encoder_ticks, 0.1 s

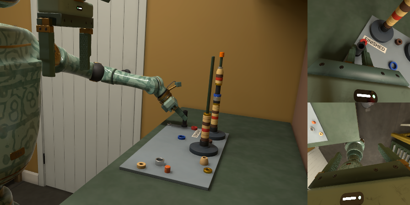R joints 140 37 -103 93 -101 126 -169, 462 -191 360, 0 0 -100, 0 -100 0, 110. L joints 30 72 -27 85 67 -47 -140, 572 588 62, 71 18 -68, 25 -97 0, 18. Torso joints 301. Base. Camera 764 -660 428, -26 94 -24, 96 28 6
3636,2468,872,3101,894,3477,121,110,2394,2873,1743,3013,2809,1509,452,18,301,0,0,2048

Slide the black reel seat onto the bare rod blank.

3636,2469,872,3101,894,3477,120,110,2431,2888,1747,3061,2834,1437,491,9,301,0,0,2048
